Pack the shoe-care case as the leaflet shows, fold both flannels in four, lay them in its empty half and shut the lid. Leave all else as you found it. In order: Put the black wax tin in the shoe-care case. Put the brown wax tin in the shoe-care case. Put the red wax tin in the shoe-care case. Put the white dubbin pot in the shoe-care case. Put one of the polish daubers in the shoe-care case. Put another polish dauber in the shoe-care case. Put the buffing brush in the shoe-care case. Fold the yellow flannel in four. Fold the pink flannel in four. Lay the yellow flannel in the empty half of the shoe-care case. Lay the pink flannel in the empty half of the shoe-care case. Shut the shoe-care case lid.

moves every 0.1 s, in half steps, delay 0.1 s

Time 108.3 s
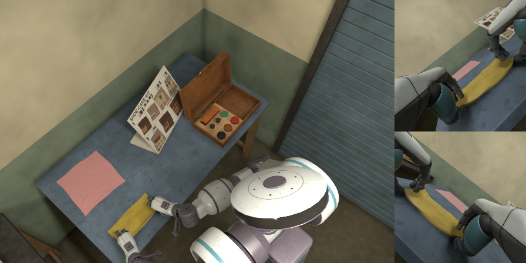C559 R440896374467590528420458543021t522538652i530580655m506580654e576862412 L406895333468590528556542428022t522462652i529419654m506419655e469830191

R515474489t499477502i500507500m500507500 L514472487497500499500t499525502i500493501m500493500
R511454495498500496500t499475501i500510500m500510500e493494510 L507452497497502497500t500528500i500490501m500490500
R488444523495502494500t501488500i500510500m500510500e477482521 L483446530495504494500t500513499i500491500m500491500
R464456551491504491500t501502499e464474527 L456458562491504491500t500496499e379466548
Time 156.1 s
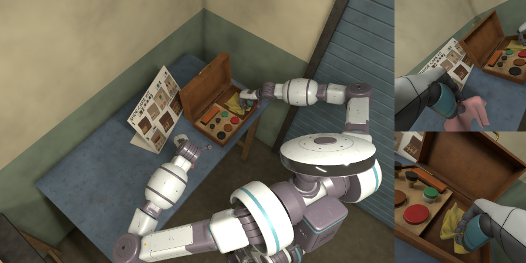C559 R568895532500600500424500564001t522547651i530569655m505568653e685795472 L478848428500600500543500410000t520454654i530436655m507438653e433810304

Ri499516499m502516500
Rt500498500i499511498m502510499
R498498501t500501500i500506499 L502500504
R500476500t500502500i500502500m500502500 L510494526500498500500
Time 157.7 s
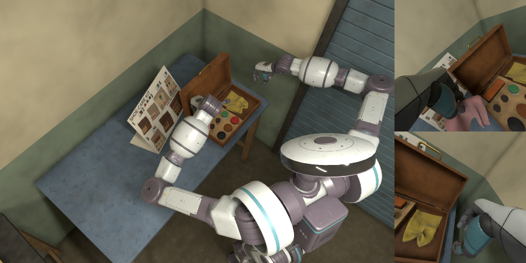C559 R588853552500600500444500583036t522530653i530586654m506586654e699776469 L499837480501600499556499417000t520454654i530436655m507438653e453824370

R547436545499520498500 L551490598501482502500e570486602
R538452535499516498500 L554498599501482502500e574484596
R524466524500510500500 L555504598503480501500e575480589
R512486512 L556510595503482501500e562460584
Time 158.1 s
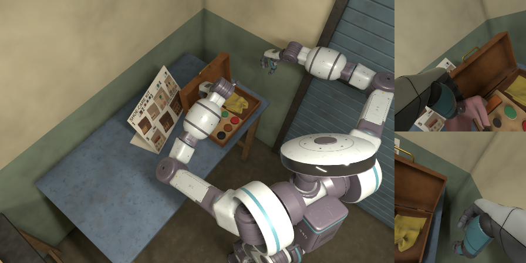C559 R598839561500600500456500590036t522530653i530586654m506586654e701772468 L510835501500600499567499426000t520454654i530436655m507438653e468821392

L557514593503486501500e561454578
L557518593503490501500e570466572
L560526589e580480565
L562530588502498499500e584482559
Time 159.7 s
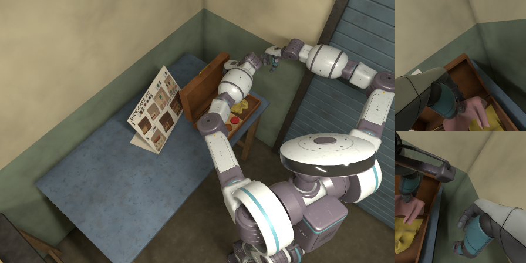C559 R599838562500600500457500590036t522530653i530586654m506586654e701771467 L544849550500600500577500436000t519454654i530436655m507437653e512795429

hold
hold
R500500500
hold
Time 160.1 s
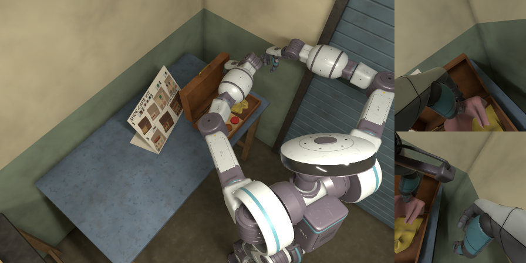C559 R600838563499600500457500590036t522530653i530586654m506586654e701771467 L544850550500600500577500436000t519454654i530436655m507437653e512795430

hold
hold
hold
hold
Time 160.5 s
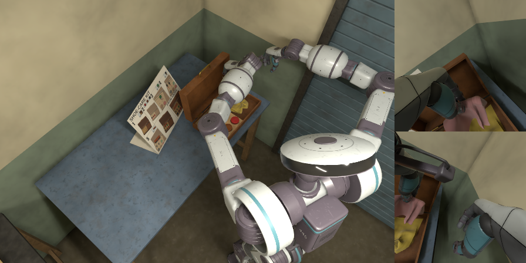C559 R600838563500600500457500590036t522530653i530586654m506586654e701771467 L544850550500600500577500436000t520454654i530436655m507437653e512795430

hold
hold
hold
hold
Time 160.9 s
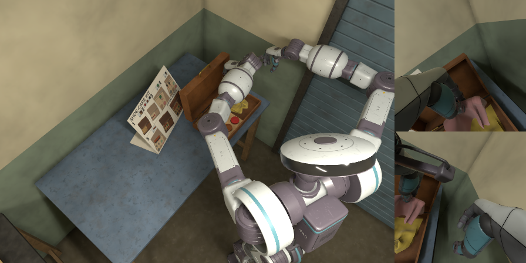C559 R600838563500600500457500590036t522530653i530586654m506586654e701771467 L544850550500600500577500436000t520454654i530436655m507437653e512795430

hold
hold
hold
hold
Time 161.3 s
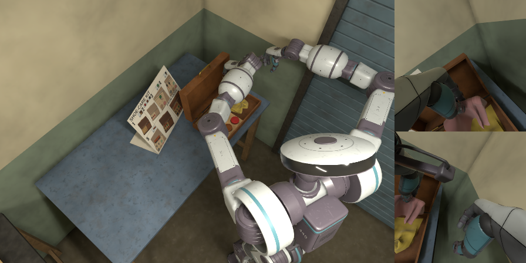C559 R600838563500600500457500590036t522530653i530586654m506586654e701771467 L544850550500600500577500436000t520454654i530436655m507437653e512795430

hold
hold
hold
hold
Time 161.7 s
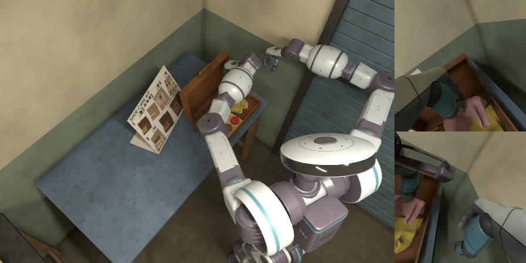C559 R600838563500600500457500590036t522530653i530586654m506586654e701771467 L544850550500600500577500436000t520454654i530436655m507437653e512795430

hold
hold
hold
Rt500498500i500502500m500502500 L489486481e464484494
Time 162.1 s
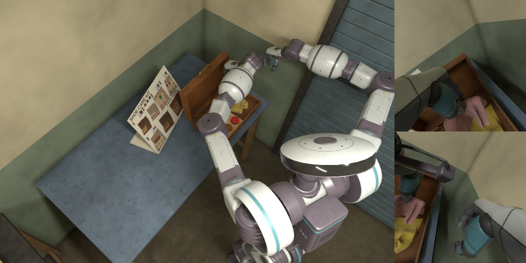C559 R600838563500600500457500590036t522530653i530586654m506586654e701771467 L544850550500600500577500436000t520454654i530436655m507437653e512795430

R497502497 L475474459e426464487
R482514484502494499500t500498500 L459464439e400458477
R464532468502488499500 L451466426e397476466
R448550453499482498500 L446472419497502499500e396494455
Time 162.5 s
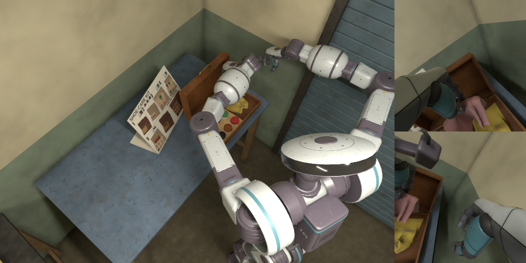C559 R599839562499600500456500590039t521528653i530588654m506588654e701772467 L540845543500600501577501436000t520454654i530436655m507437653e500789427

R438556447500478500500 L444474420497506499500e400500449
R434562442500476500500 L441482419497506499500e404502443
R433566440500476500500 L441490417497506499500e408504438
R432564441500474500500 L441492419497506499500e414504436
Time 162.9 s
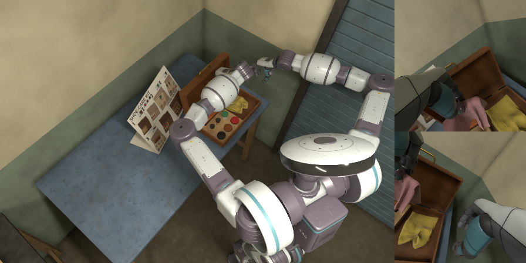C559 R588849553500600500445500583040t521528653i530588654m506588654e698776469 L530840529500600501575501434000t520454654i530436655m507437653e478789417

R435568444498472501500 L444494424497508499500e423502436
R437572449499476503500 L455496439e439500448
R442576458499482503500 L468496458497504499500
R454574466500486500500 L484500479
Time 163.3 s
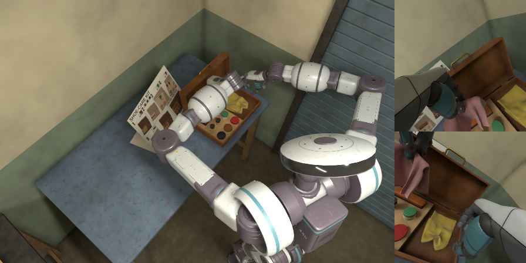C559 R573864539500600500429500570040t521528653i530588654m506588654e691782472 L518838511500600501572501430000t520454654i530436655m507437653e462789404

R467556480500490500500
R482530490501494502500 L500498500
hold
L501500497
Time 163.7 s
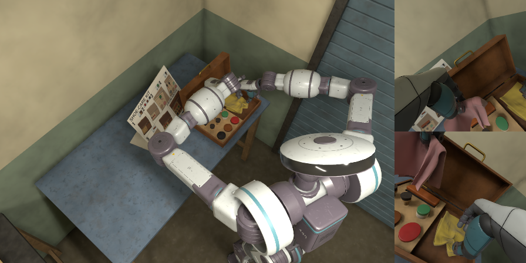C559 R565876534500600500423500564040t521528653i530588654m506588654e686788474 L516838508500600500571500429000t520454654i530436655m507437653e460790402

R502498499500500500500
hold
hold
L498500501
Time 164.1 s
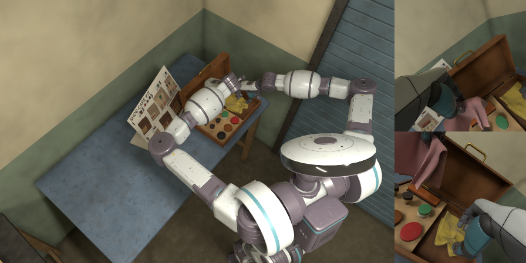C559 R565877534500600500423500564040t521528653i530588654m506588654e686788473 L516838508500600500571500430000t520454654i530436655m507437653e460790401

hold
hold
L500500500
hold
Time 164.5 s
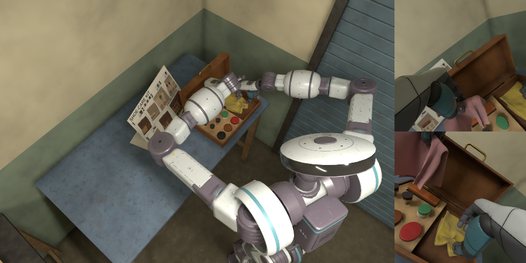C559 R565877534500600500423500564040t521528653i530588654m506588654e686788473 L516838508500600500571500430000t520454654i530436655m507437653e460790401

hold
hold
hold
hold
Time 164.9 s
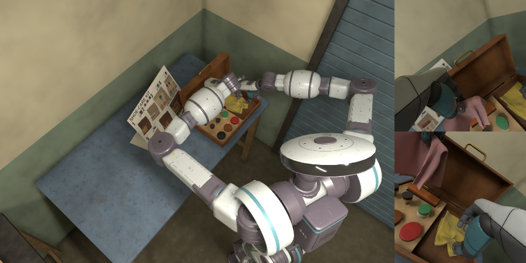C559 R565877534500600500423500564040t521528653i530588654m506588654e686788473 L515838508500600500571500430000t520454654i530436655m507437653e460790401

hold
hold
hold
R498524505t500502500m500499500
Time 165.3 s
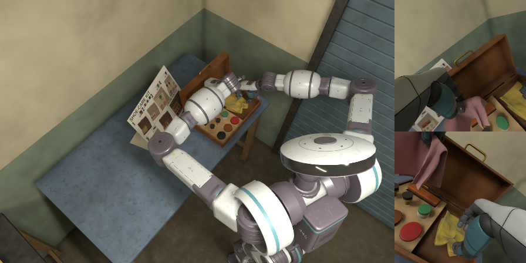C559 R565877534500600500423500564040t521528653i530588654m506588654e686788473 L515838508500600500571500430000t520454654i530436655m507437653e460790401

R496548511t500505500i500496500m500495500
R497562512t500505500e476522504
R495556513t500505500i500496500m500495500
R497546508i500496500m500497500
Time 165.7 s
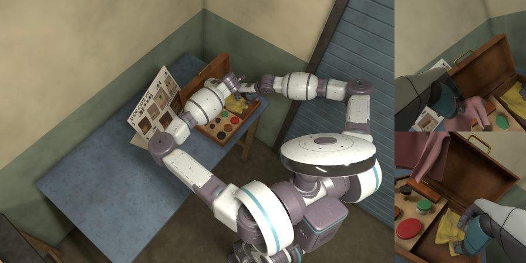C559 R565885535500600500423500564033t522532653i530585654m506584654e683791474 L516839508500600500571500430000t520454654i530436655m507437653e460790401

R500540500t500506498i500496499m500498499
R500530500t499500500i499500500m500499500
R501526502t500501500i499500500
R500518500t501506499i500496500m500498500
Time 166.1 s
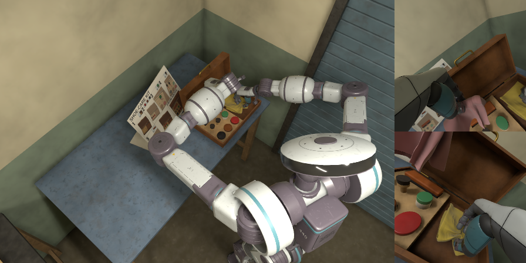C559 R564893536500600500423500564024t522537652i530581654m506581654e680795474 L516838508500600500571500430000t520454654i530436655m507437653e460789401

Rt501514497i500491498m500495499
Rt501514496i500490497m500495498
Rt500507498i500495499m500496499
Rt500499500i500500501m500499500
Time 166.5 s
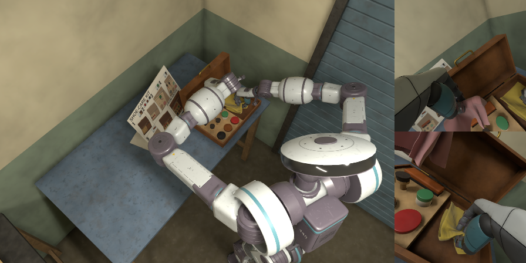C559 R564895537500600500423500564009t522546650i530575653m506577653e679796474 L515838508500600500571500430000t520454654i530436655m507437653e460789401

Rt500499501i500500501m500499501
R502502499t501509497i500493498m500496499
R504502498t502521492i500485494m500491497
R505500496t502521492i500485495m500491497
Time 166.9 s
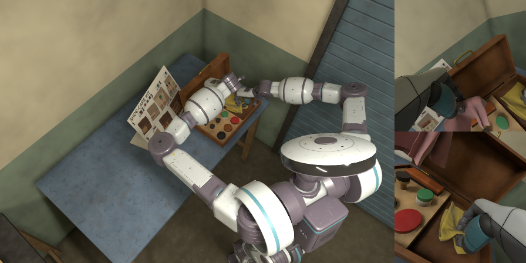C559 R564895536500600500423500564006t522548650i530573653m506575653e680796474 L515838508500600500571500430000t520454654i530436655m507437653e460789401

R505500496
R505500496t502518493i499486495m501495499
R505500496t502519492i499484494m501495498
R505500496t502520492m501494498
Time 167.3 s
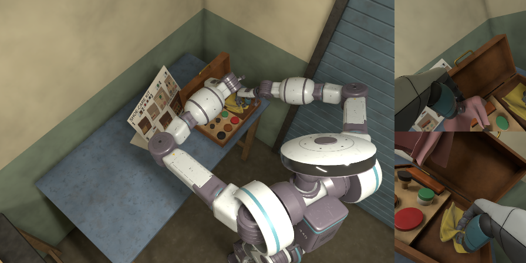C559 R565895536500600500423500564000t523551650i530572653m506570652e681796473 L516838508500600500571500430000t520454654i530436655m507437653e460789401

R505502496i500483494m500494498
R505502498
R505502498t502521491i499482493m500493497
R503500497
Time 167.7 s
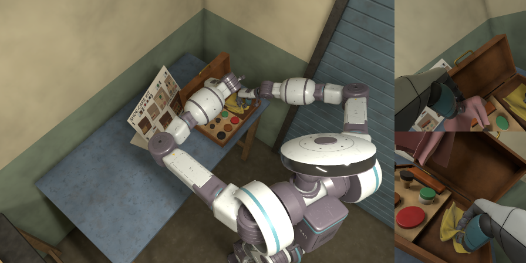C559 R566895535500600500423500564000t523552650i531572653m506569652e682796473 L515838508500600500571500430000t520454654i530436655m507437653e460789401

Rt502522491i499482493
hold
R501502502
Ri499481493m500493498
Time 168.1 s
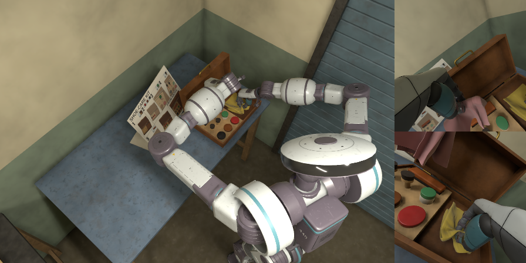C559 R567895534500600500423500564000t523552650i530572654m506569652e682796473 L515838508500600500571500430000t520454654i530436655m507437653e460789401

hold
R499500498t502522490
R500484500502498504500t502524490i498480492m501493497
R498464501505498506500
R499450503509500509500e526482495
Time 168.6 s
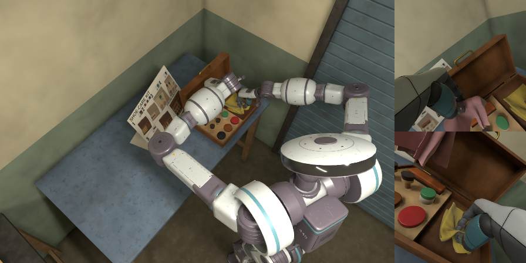C559 R567894534499600500423499564000t523551651i530572654m505567653e683795472 L515839508500600500571499430000t520454654i530436655m507437653e460790401

R498448501509500511500i500479492m501493497 L500498500
R501454497509500511500
R505462498509500511500t502524489
R512488492508500512500t502525489m500492496
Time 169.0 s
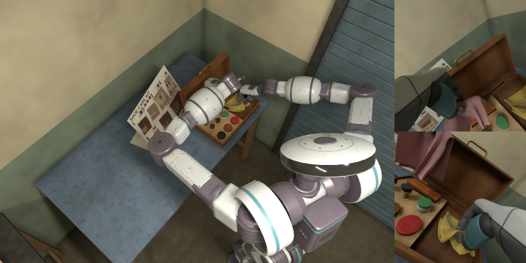C559 R566884535492599507423489563000t523551651i530572655m506567653e689793471 L515838508500600500571500430000t520454654i530436655m507437653e460790401

R517516488507500510500
R519530485506500508500
R518530485506500508500
R518528485506500508500
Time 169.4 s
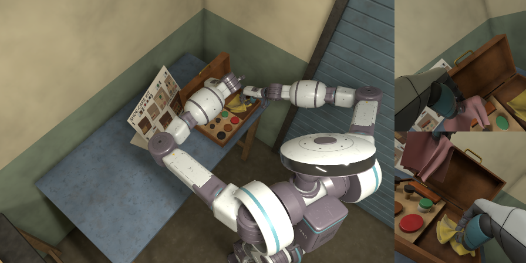C559 R569885533485598512424481562000t523551651i531572655m506566653e695795466 L515838508500600500571499430000t520454654i530436655m507437653e460790401

R516528486506500508500
R511518491504500505500
hold
hold
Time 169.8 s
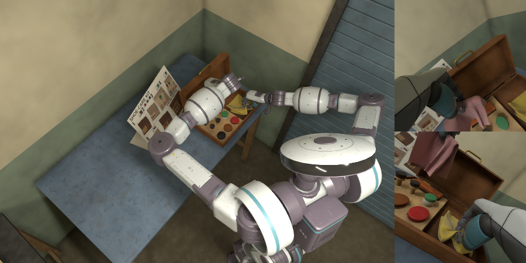C559 R572890530480597516425475561000t523552651i531572655m505566653e699800462 L515838508500600500571500430000t520454654i530436655m507437653e460790401

R500502500
hold
hold
hold
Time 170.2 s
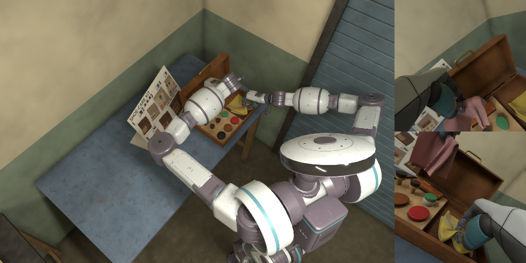C559 R572890530480597516425474561000t523552651i531572655m505566653e699800462 L515838508500600500571500430000t520454654i530436655m507437653e460790401

hold
hold
R498500501
hold
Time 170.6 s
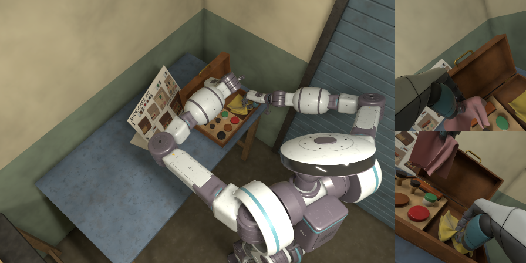C559 R572890530480597516425474561000t523552651i531572655m505566653e699800462 L515838508500600500571500430000t520454654i530436655m507437653e460790402

R498498501
R495480502504500505500
R490456507509500509500
R483440512511500515500
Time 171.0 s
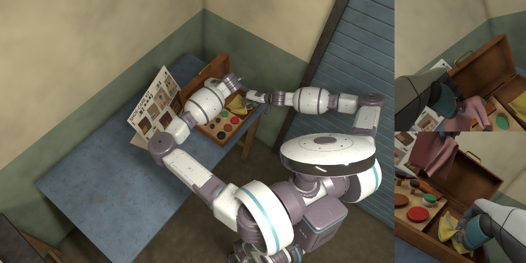C559 R571888531479596517426473561000t523552651i531572655m505566653e699801462 L515838508500600500571500430000t520454654i530436655m507437653e460790402

R478432519514500516500
R473440523515500518500
R465448529518500520500
R458464532520500524500i498478491
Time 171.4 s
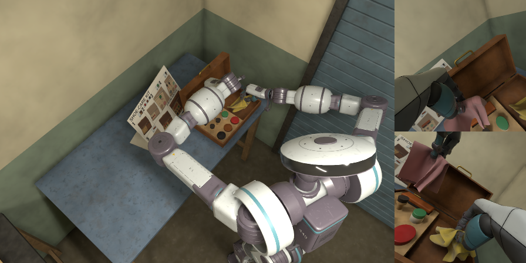C559 R566875535469591526429460558000t524552651i531572655m505566653e701803459 L515838508500600500571500430000t520454654i530436655m507437653e460790401

R453474537520500526500
R453482541520500526500
R453484541520502526500
R460488533518502520500
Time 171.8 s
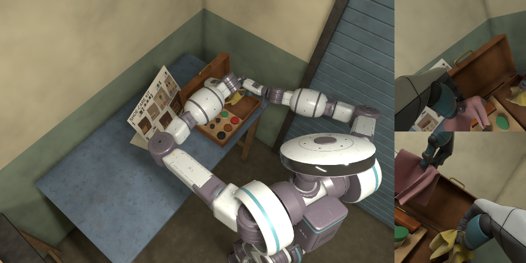C559 R557868541456582536436443552000t523552651i528572655m505566653e695818455 L515838508500600500571500430000t520454654i530436655m507437653e460790401

R471494524514502516500
R485496516
R494502505
R498498501503500501500
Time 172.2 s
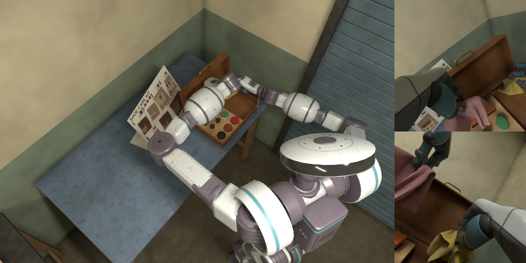C559 R549866548446572544445430546000t522552651i528572655m505566653e687832449 L515838508500600500571500430000t520454654i530436655m507437653e460790402

hold
R500500500501500502500
hold
hold
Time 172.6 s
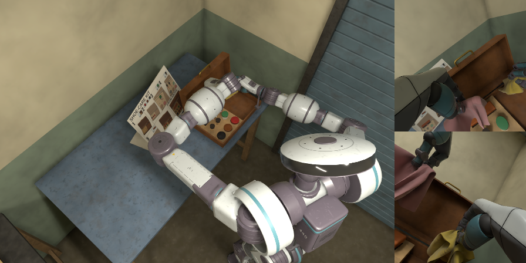C559 R549865548445571545446429545000t522552651i528572655m505566653e686834449 L515838508500600500571500430000t520454654i530436655m507437653e460790401

hold
hold
hold
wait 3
R496498500495500494500
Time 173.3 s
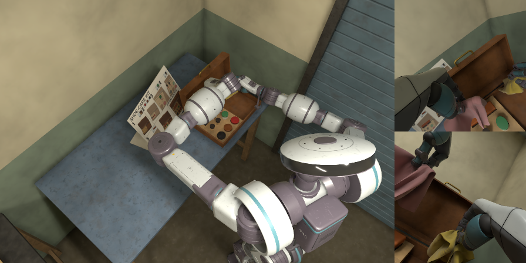C559 R549866548445571545446429545000t522552651i528572655m505566653e686834448 L515838508500600500571500430000t520454654i530436655m507437653e460790402

R496494500490500487500
R499488503485500482500
R500494500482500480500
R499492503481500478500
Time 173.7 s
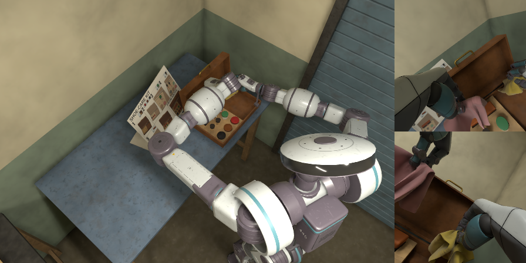C559 R549865548452578539440438550000t522552651i528572655m505566653e688823456 L515838508500600500571500430000t520454654i530436655m507437653e460789402

R499492503480500476500e490394561
R499490503480500474500e483404554
R498490501476498471500e475416546
R496488502476498471500e466426542
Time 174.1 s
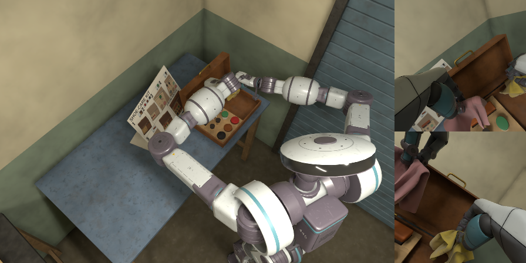C559 R549864549467590528431456558000t522552651i528572655m505566653e686803468 L515838508500600500571500430000t520454654i530436655m507437653e460790402

R496488500476498471500e461434540
R496492502475500470500
R494492501473500470500
R493488503474500472500
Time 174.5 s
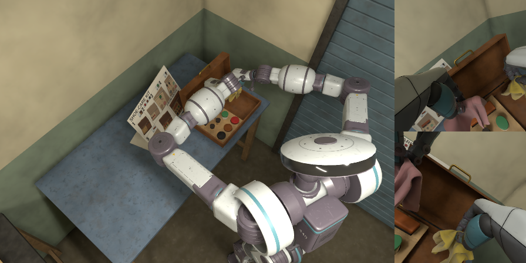C559 R550863548484598514425479562000t522552651i528572655m505566653e679790476 L516839508500600499571499430000t520454654i530436655m507437653e460790402

R495488502477500473500t503525489
R496494502480500474500
R496494500485500482500
R497496499491500489500
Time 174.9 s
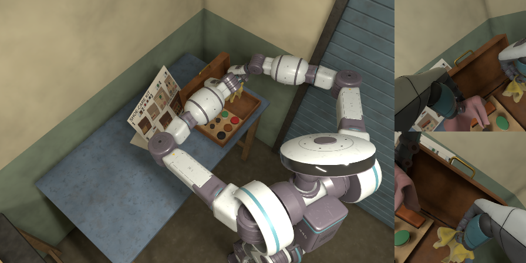C559 R550861548504600496423506564000t522551651i528572655m505566653e668783481 L515838508500600500571500430000t520454654i530436655m507437653e460790401

R501498502
hold
hold
hold
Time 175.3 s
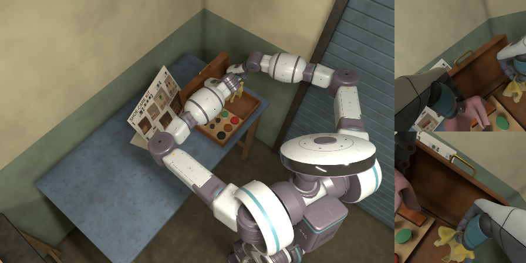C559 R550860548508599493423510564000t522551651i528572655m505566653e665782483 L515838508500600500571500430000t520454654i530436655m507437653e460790402

hold
hold
hold
hold
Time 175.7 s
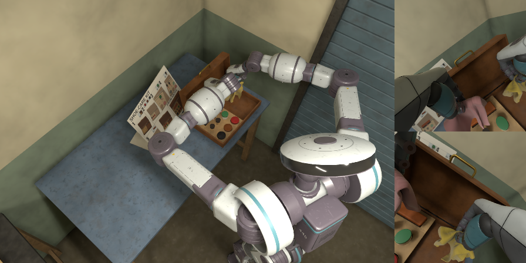C559 R549860548508599493423510564000t522551651i528572655m505566653e665783483 L515838508500600500571500430000t520454654i530436655m507437653e460790401

hold
hold
hold
hold
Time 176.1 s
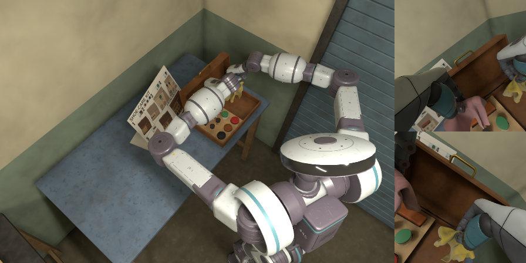C559 R549860548507599493423510564000t522551651i528572655m505566653e665783483 L515838508500600500571500430000t520454654i530436655m507437653e460790401

hold
hold
hold
hold
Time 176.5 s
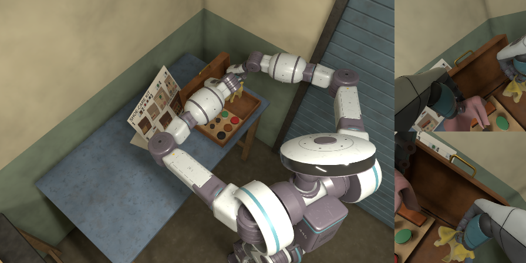C559 R549860548508599493423510564000t522551651i528572655m505566653e665783483 L515838508500600500571500430000t520454654i530436655m507437653e460790401

R518498485495500494500
R535496471492500488500e521482497
R546492461490500487500e529478496
R552492459487500486500e530482493
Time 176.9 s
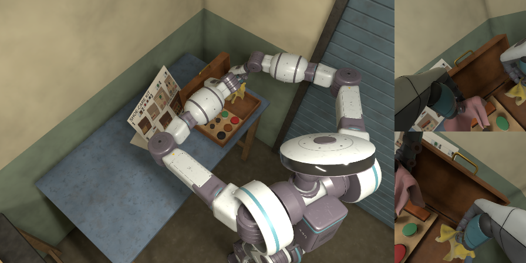C559 R554860544512599490424516563000t522551651i528572655m505566653e667781482 L515838508500600500571499430000t520454654i530436655m507437653e460790401

R553494456486500484500e528484494
R552494459486500484500
R543496463487498486500
R535496471491498489500
